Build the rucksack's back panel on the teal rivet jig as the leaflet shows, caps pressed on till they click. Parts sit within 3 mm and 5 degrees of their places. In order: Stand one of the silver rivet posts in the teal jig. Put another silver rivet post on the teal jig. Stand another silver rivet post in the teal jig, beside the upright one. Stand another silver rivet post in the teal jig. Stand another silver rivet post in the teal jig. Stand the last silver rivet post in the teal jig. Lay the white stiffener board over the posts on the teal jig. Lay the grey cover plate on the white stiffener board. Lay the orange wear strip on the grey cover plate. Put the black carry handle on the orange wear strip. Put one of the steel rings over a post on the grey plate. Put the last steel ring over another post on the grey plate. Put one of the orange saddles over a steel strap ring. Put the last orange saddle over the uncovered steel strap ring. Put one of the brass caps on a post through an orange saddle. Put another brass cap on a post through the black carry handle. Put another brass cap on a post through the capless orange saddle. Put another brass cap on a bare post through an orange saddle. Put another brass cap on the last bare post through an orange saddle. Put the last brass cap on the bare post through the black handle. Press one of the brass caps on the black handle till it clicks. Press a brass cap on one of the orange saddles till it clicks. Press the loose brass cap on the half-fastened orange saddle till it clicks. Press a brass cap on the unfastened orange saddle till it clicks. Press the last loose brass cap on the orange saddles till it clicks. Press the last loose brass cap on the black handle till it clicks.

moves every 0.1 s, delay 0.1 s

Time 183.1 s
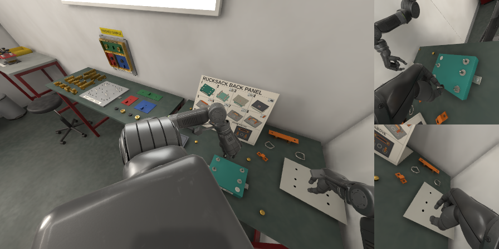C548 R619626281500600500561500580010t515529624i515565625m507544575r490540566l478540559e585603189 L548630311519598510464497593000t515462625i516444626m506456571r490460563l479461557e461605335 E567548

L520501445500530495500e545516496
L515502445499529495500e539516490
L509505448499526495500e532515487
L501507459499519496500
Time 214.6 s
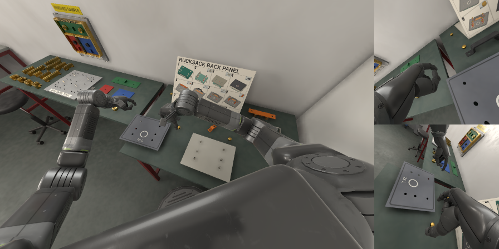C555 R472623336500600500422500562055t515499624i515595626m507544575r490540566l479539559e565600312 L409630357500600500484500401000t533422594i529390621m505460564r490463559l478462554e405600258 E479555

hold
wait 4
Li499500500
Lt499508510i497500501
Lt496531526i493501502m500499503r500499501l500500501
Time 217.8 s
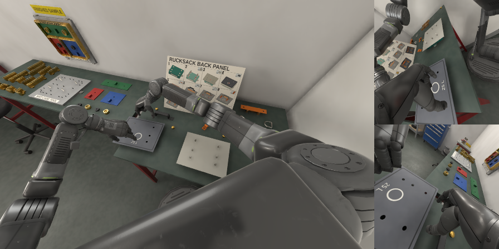C556 R440636360497599488403500523047t515504625i515589625m506544574r490540566l478539560e530590319 L426632315500599512400500506047t515496624i515411625m506456574r490460566l478461560e394601241 E477555

L507512486500514500500
L504508493500507500500
hold
hold
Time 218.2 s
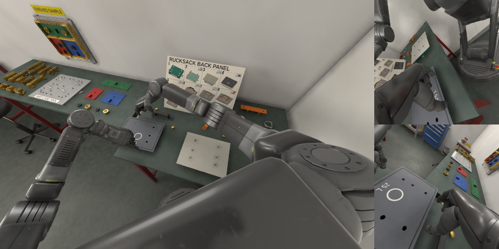C555 R440636360497599488403500523047t515504625i515589625m506544574r490540566l478539560e530590319 L429636310503599512403500523047t515496624i515411625m506456574r490460566l478461560e394602240 E477555

hold
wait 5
R502499500
R502498501
hold
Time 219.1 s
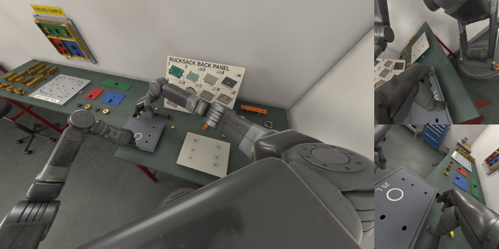C555 R440636360497599488403500523047t515504625i515589625m506544574r490540566l478539560e531590320 L429636310503599512403500523047t515496624i515411625m506456574r490460566l478461560e394602240 E477555

hold
hold
R501501499500501500500t500497499i500502500 L500501500t500502500i499497500
R501504498 L499503500500501500500
R501510498t500498500i500502500 L499508500i500498500
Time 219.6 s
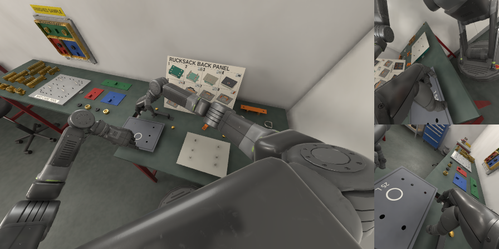C555 R441637360497599488403500524049t515503624i515590625m506544574r490540566l478539560e531590319 L428637310503599512403500523049t515497624i515409625m506456574r490460566l478461560e394602240 E477555

R501513499 L500512500
R501515499 L501515499
R501513499 L501514499
R501510499 L501511500
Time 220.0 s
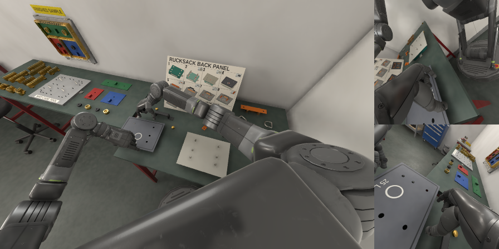C556 R440642360497599488403500524051t515502624i515591625m506544574r490540566l478539560e529592318 L428642310503599512403500524051t515498624i515408625m506456574r490460566l478461560e395603239 E477555

R501507498 L501507501
R500503496 L502503503
R500500494 L503500504
R499498494 L503498505
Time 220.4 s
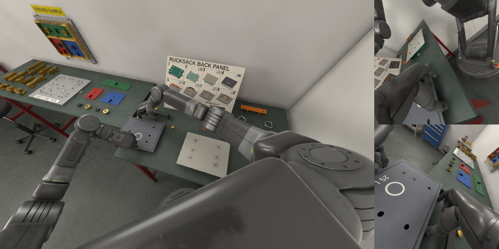C555 R440645359497599488403500524051t515502625i515591625m506544574r490540566l478539560e529593317 L428645311503599512403500524051t515498624i515408625m506456574r490460566l478461560e396604240 E477555

R500499494 L502498505
hold
R500499496 Lt497500500i499500500
Ri502500501 Lt496500500i498500500
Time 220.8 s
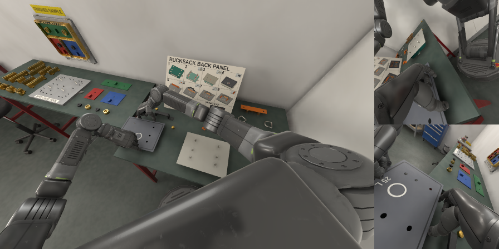C555 R440645358497599488403500524051t513502624i513592625m506544574r490540566l478539560e530593317 L429645312503599511403500524051t518498625i516408626m506456574r490460566l478461560e397604241 E477555

Rt503500500 Lt495500500
Rt504500500i503500501
R500497496t505499500 L501496502t494501500i498500500
R500494496i503499500 L501493502t494501499
R500489493500500501500t504501500i503500500 L501488499500501500500t493501499i497500499
R502484487500501501500t502501500i501500500m500500499r500500499l500500499 L501482493t496500500i498500500r500500499
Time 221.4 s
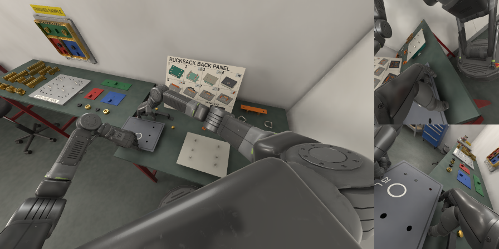C556 R440644358497599488403500524051t513502624i514592626m506544574r490540566l478539560e530593317 L429644312503599511403500524051t518498625i516408626m506456574r490460566l478461560e397603241 E477555

R511479479499504500500i501499500 L506476487501504500500t497499500i499501500m500500499l501500499
R524474472499507500500m500500498 L515473481501507500500
R537474467500509500500r500500499 L523473478501510500500i499502500r500500499
R544478463500510500500l501500499 L527476474500511500500e492494497
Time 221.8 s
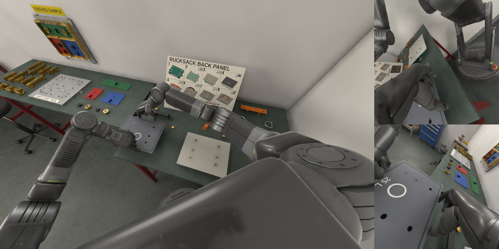C556 R447635351496599489405500532050t512503624i514592625m506544573r490540565l478539559e545597317 L432635306503599512405500531050t518498625i516409626m506456573r490460565l479461559e394603239 E477555

R544483458499511500500 L527481471500512500500e487490496
R541487454499512500500 L524486467500512500500e485488493
R538491450499511500500 L523490463500511499500e490494490
R537494449499509500500 L524493461500510499500
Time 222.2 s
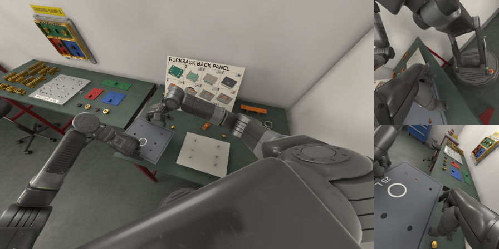C556 R463629335494599490412499547050t512503624i513592625m506544572r490540565l479539558e563602311 L441629294505599511411499546050t518497625i516409626m506456573r490460565l479461559e388599235 E477555

R539497454499507500500 L530497464500508499500
R542500461499504500500e544499482 L537499469
R545502472 L545502477
R547504484499497499500 L551503486499498500500
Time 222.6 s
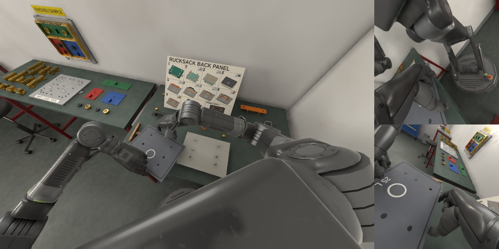C555 R479628320493599491416499554050t512503624i513592625m506544572r490540565l479539558e581602304 L453628280506599511416499554050t518497625i516409626m506456573r490460565l479461559e391603233 E477555

R548504495499494499500 L557503495499495500500
R547505503499492500500 L559503502500493499500
R545505508499492500500 L559504506501492499500
R544505511499491500500 L558504508501491499500
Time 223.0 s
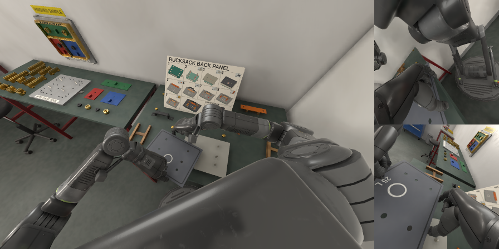C555 R498630319494599490412500548050t512503624i513592625m506544572r490540565l479539558e601590298 L475630278505599510412500548050t518497625i516409626m506456573r490460565l479461559e403610240 E477555

R543505513499490500500 L558504510501491499500
R542506513500490500500 L558504511500490499500e547513518
R540506512500491500500 L556505511501491500500
R538506509500492500500 L552505509501491500500
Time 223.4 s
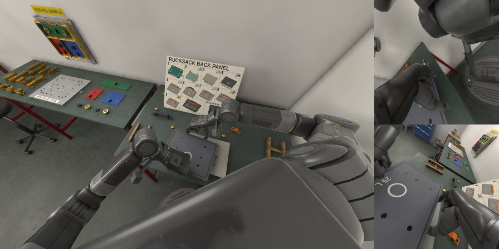C555 R515633325496599489407500537050t512503624i513592625m506544572r490540565l479539558e613574295 L498633281504599510407500537050t518498625i516409626m506456573r490460565l479461559e420615247 E477555

R531505505500493500500 L542504505501493499500
R522505499 L530503500
R512503496499497500500 L517502499501498499500
R505501496
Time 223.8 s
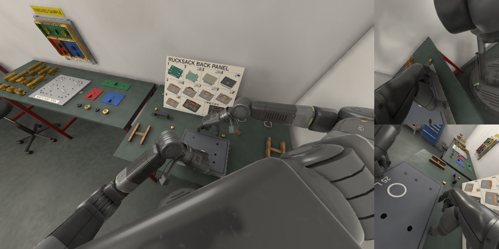C555 R526635327496599489405500530050t512503624i514592625m506544572r490540565l479539558e617565292 L513635282503599511405500530050t518498625i516409626m506456573r490460565l479461559e429616249 E477555

L501500501
R499500497500500500500
hold
hold
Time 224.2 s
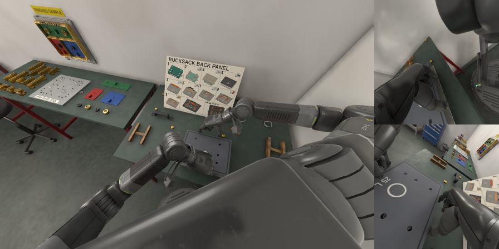C555 R528635327496599489404500529050t512503624i514592625m506544572r490540565l479539558e618565292 L514635282503599511404500530050t518498625i516409626m506456573r490460565l479461559e430617249 E477555

R498499498
hold
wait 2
R497500497500500499500 L497501502
R496502497501500499500 L496503502501500499500
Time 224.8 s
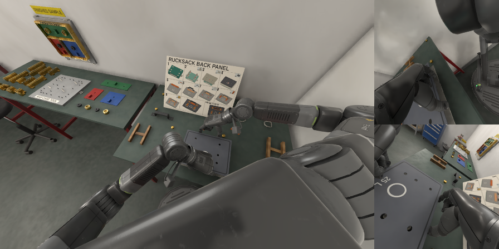C555 R528636327496599489404500529050t512503624i514592625m506544572r490540565l479539558e617565292 L514635282503599511404500530050t518498625i516409626m506456573r490460565l479461559e430617249 E477555

R496504498 L496505502
R497506498 L497506502
R498506497 L499507502
R498506497 L499506502
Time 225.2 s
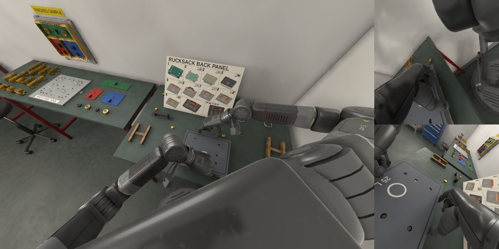C555 R527637327497599490405500530050t512503624i514592625m506544572r490540565l479539558e617566292 L513637282504599512405500530050t518498625i516409626m506456573r490460565l479461559e429617248 E477555

R498506497 L499505502
R499505497 L499506502
R499504497 Lt497498500m500500499l500500499
Lt497498500
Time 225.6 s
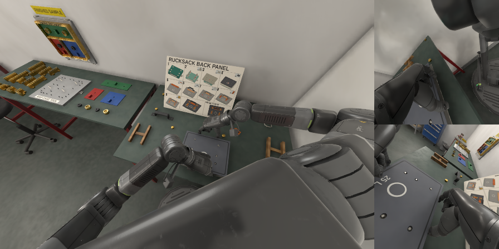C555 R527639327497599490405500530050t512503624i513592625m506544572r490540565l479539558e617568292 L513638282504599512405501530051t518499624i516410626m506456573r490460565l479461559e429617248 E477555

hold
hold
hold
R500501500
R500501503t503498500i502501500m500500501r500500501l500500501
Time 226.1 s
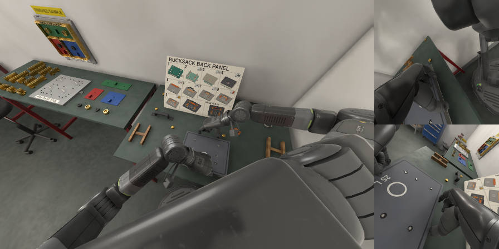C555 R527640327497599490405500530050t512503624i513592625m506544572r490540565l479539558e617568292 L514638282505599512405501530051t518499624i515411626m506456572r490460564l479461558e429617248 E477555

R501501506t502497500i501502500m500500502
R501499507t502496500i501503500
R501491505l500500501
R499483503
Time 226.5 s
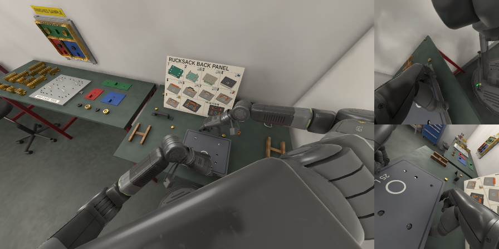C555 R528639329497599490404500529054t515500624i515594625m506544574r490540566l479539559e616568293 L513639283504599512404500530051t517499624i515410626m506456572r490460564l479461558e429617248 E477555

R499479501 Li500499500
R499480501
R499488501
hold
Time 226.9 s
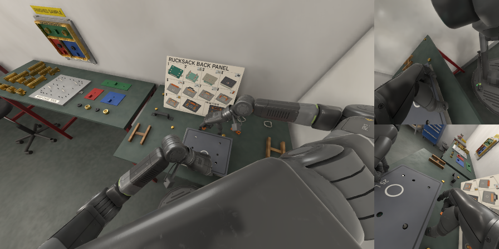C555 R528632330497599490404500529056t515499624i515595625m506544574r490540566l479539560e617564293 L513639283504599513404500530050t517498624i515409626m506456572r490460564l479461558e429617248 E477555

R499499500
hold
R499499500
hold
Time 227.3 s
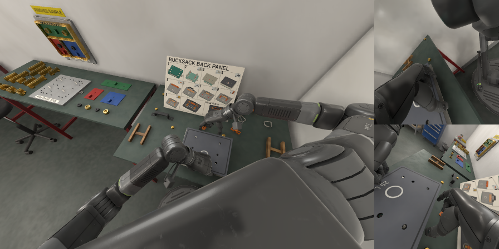C555 R528632330497599490404500529056t515499624i515595625m506544574r490540566l479539560e617564293 L513639283504599512404500530050t517498624i515409626m506456572r490460564l479461558e429617248 E477555

hold
R497500501
hold
hold
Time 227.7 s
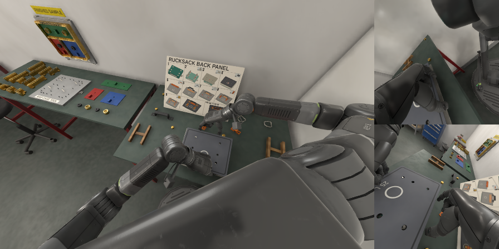C555 R527632330497599490404500529056t515499624i515595625m506544574r490540566l479539560e617565293 L513639283504599512404500529050t517498624i515409626m506456572r490460564l479461558e429617248 E477555

hold
hold
Re500508496
Re499515493
R499500500e498520491
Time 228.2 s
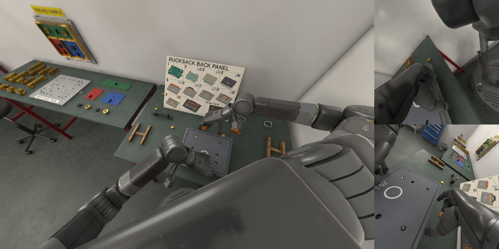C555 R527632330497599490404500529056t515499624i515595625m506544574r490540566l479539560e617568292 L513639283504599512404500529050t517498624i515409626m506456572r490460564l479461558e429617248 E477555

Re497524489
Re496528487
Re493531486
Re491534484
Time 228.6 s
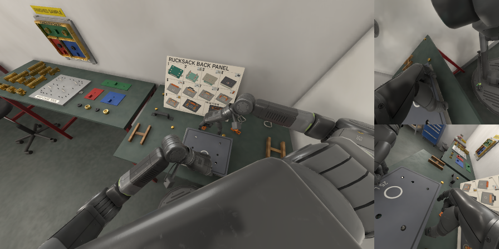C555 R527632330497599490404500529056t515499624i515595625m506544574r490540566l479539560e616575288 L513639283504599512404500529050t516498624i515409626m506456572r490460564l479461558e429617248 E477555

Re487537484
Re484538483
Re480538484
Re476538484
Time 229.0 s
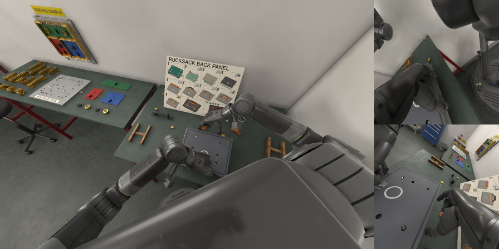C555 R527632330497599490404500530056t515499624i515595625m506544574r490540566l479539560e610593280 L513639283504599513404500530050t516498624i515409626m506456572r490460564l479461558e429617248 E477555

Re478531488
hold
hold
hold
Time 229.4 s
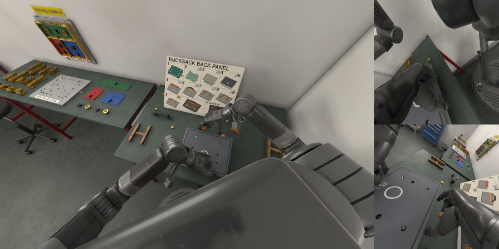C555 R527632330497599490404500530056t515499624i515595625m506544574r490540566l479539560e604601277 L513639283504599513404500529050t516498624i515409626m506456572r490460564l479461558e429617248 E477555

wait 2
Rt500497500i500504500
Rt500493500i500507500
Rt500491499i500509499
Rt500492499
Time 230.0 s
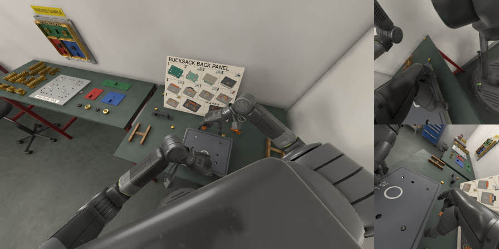C555 R527632330497599490404500529066t515492624i515603625m506544574r490540566l479539560e604601277 L513639283504599512404500530050t516498624i515409626m506456572r490460564l479461558e429617248 E477555

Ri500503499
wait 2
R499498501t500504501i500499500 L498502501
R500490504500501500500t500510502i500494502 L497501498t499499501l500500501
R502480508501504500500t500515501i500489501 L496499495t499501501i500498500m500500501r500500501
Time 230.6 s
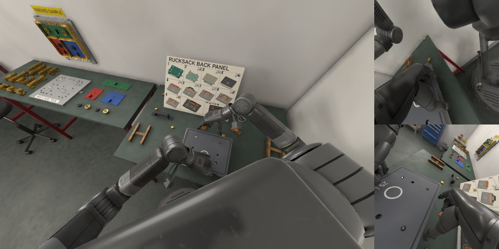C555 R527630330497599490405500530067t515492624i515603624m506544574r490540566l479539560e604601277 L513639282504599513404500529050t516498624i515409626m506456572r490460564l479461558e429617248 E477555

R508471516503512501500t500513498i500485499e503494503 L496499493500500499500t500503500i500497500m500500502l500500501
R515467524504520501500t500510494i500488496e505495498 L496498494t501503500i500497500r500500501l500500501
R522471527505526501500t500510487i500490488e506497492 L497491495
R526478526506529500500t501510485i501489484e505500488 L497481498500499500500
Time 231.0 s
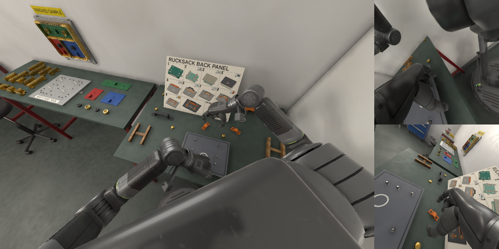C555 R533619339494600496415497552041t516509618i515585620m506544574r490540566l479539560e606599277 L512638280505599513404501530055t515501625i515406626m506456574r490460566l479461559e427618246 E477555

R529485524507530500500t499505491i500495491e502504485 L493477504499496500500
R531488525507530500500t500504494i501497494e500506486 L486477510499492500500
R533491524505530499500t499501499i499501501m500500499l500500499e498507489 L474480519498486500500
R536491524504530499500t500501499r500500499 L465482526497480501500
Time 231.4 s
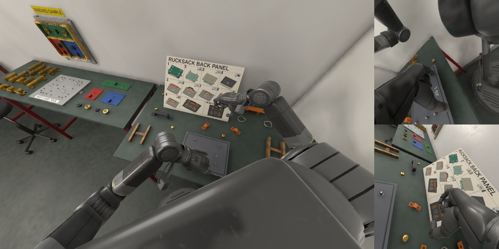C555 R546614349494600507443491582030t516516608i516579609m506544574r490540566l479539560e606600272 L507629284503599512402501519055t515501625i515406626m506456574r490460566l479461559e425616248 E477555

R542491523503529499500i500500499m500499500r499500500l500499500 L459484531496476501500
R549491521501526500500i500499498m500499500l501500500 L458487531496475500500e474489502
R555491519499522502500m500500499r500500499l500500499 L458489532497475500500e472488501
R557493517497517503500 L458490532497475500500
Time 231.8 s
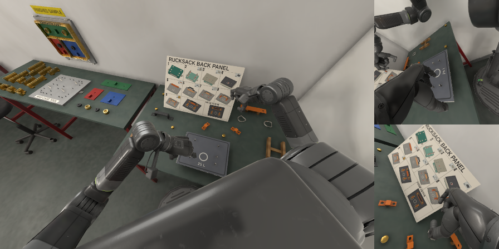C555 R566610358496599510477489597030t515516608i516578609m506543574r490540565l479539559e606601269 L491624296499600507401500485055t515501625i515406626m506456574r490460566l479461559e415612248 E477555

R556499518496514501500t500501499i500499499m500500501r500500501l500500501 L458491532497475499500
R554505520495513499500t500499500i500499500m500500501r500500501l500500501 L457492532497475499500
R547514526495514495500t500499500m499500500l501500500 L458495531497477499500
R540523531496516492500t500499500m500500499r500500499 L462499528497479499500
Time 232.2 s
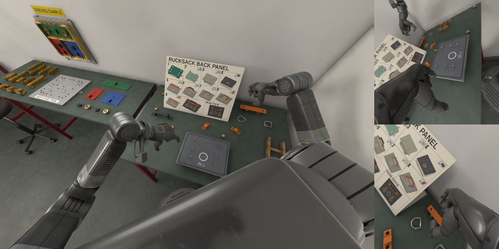C555 R588612366498600504496496600030t515516608i516578608m506543574r490540566l479539559e609598272 L474621309499600502412500452055t515501625i515406626m506456574r490460566l479461559e409610247 E477555

R532532534496517488500 L472505520498484499500
R528538533496518487500m500500499l500500499 L483508512499490500500
R523542528497516487500i500500499m500500499 L492506505500496500500
R520544521498513489500
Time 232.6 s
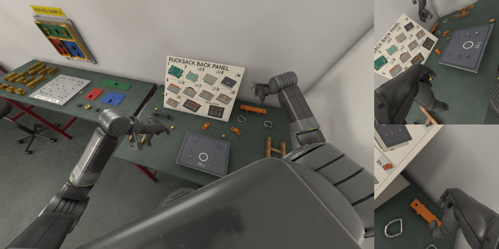C555 R601627378513599497520501598030t515515607i516577608m506543573r490540565l479539558e606596281 L466623314500600500421500439055t515501625i515406626m506456574r490460566l479461559e407610245 E477555

R514537511499508492500
R508527502499504496500t500501500m500500502r500500502l500500502
R502514498500501498500
Rl500500501
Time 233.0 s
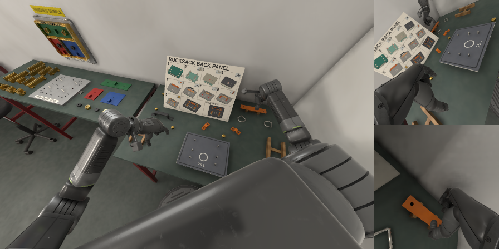C555 R606639381520598493527501596029t515516607i516578608m506543574r490540566l479539560e603599283 L466623314500600500421500439055t515501625i515406626m506456574r490460566l479461559e407610245 E477555

R499499499t501500499
hold
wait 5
R499498499 L498499499
hold
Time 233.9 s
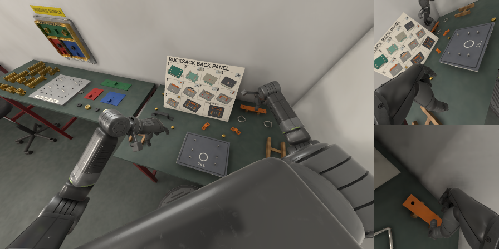C555 R606639381520598494527500596029t517516607i516578608m506543574r490540566l478539560e603599283 L466623315500600500421500439055t515501625i515406626m506456574r490460566l479461559e407610245 E477555

hold
R500498499
hold
hold
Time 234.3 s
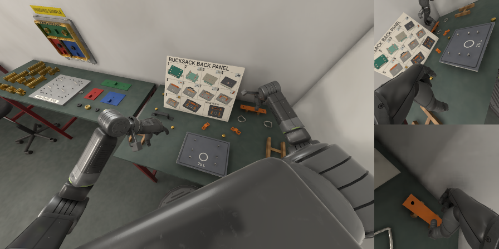C555 R606639381520598494527500596029t517516607i516578608m506543574r490540566l478539560e603599283 L466623314500600500421500439055t515501625i515406626m506456574r490460566l479461559e407610245 E477555

R497501495500501500500
R496504492501502500500
R496507492501502500500
R497508495
